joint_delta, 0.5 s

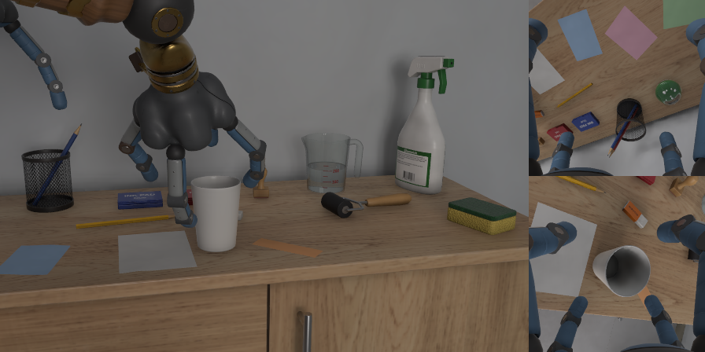R joints -86 36 111 90 -4 -55 33, 668 -57 116, 53 22 -82, 38 -92 0, 127, tips 0 -75 179, 75 0 179, 0 72 179, -75 0 179. L joints 81 27 -104 112 29 -102 3, 515 220 211, 1 -4 -100, -87 49 -2, 195, tips 0 110 179, 110 0 179, 0 -110 179, -110 0 179. Torso joints 640. Camera 25 -562 329, 82 51 -26, 53 -85 1

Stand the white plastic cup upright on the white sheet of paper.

R544484468449514527492503t500500501i500500500m500503499r500500500 L501500499500500500500500
